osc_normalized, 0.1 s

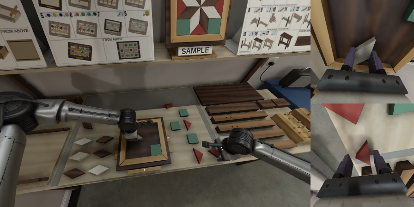R 403 -305 47, 0 0 -100, 99 16 0, 56. L 452 146 55, 0 0 -100, -98 -20 0, 37. Base. Head 5 51. Camera 236 7 618, 63 6 -78, 9 -100 0

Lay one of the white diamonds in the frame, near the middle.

[0.000, 0.000, -0.017, 0.000, 0.000, 0.000, -0.19, -0.002, 0.000, -0.013, 0.000, 0.000, 0.000, 0.40, 0.000, 0.000, 0.000, 0.000, 0.000]
